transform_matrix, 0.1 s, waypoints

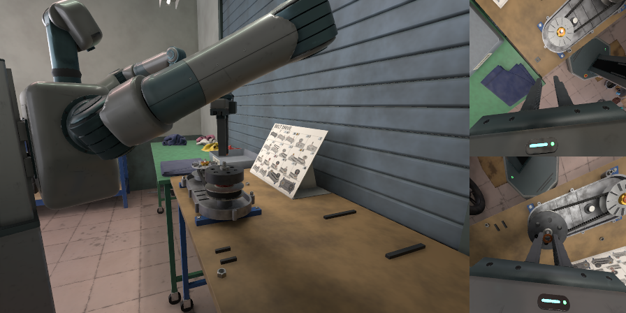R 429 -189 1039, 0 -1 -100, 80 60 0, 25. L 519 229 1142, 0 0 -100, -80 -60 0, 31. Base. Camera -74 -775 1188, 67 71 -21, 73 -69 -1
right matrix: -0.600 0.800 0.004 0.429 0.800 0.600 -0.009 -0.189 -0.009 -0.002 -1.000 1.039; gripper: 0.025
left matrix: 0.598 -0.802 -0.001 0.519 -0.802 -0.598 -0.001 0.229 0.001 0.001 -1.000 1.142; gripper: 0.031
base: 0.000 0.000 0.000

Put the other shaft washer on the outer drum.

right matrix: -0.590 0.808 0.001 0.429 0.808 0.590 -0.004 -0.188 -0.003 -0.002 -1.000 1.020; gripper: 0.000
left matrix: 0.598 -0.802 0.001 0.519 -0.802 -0.598 0.002 0.228 -0.001 -0.002 -1.000 1.142
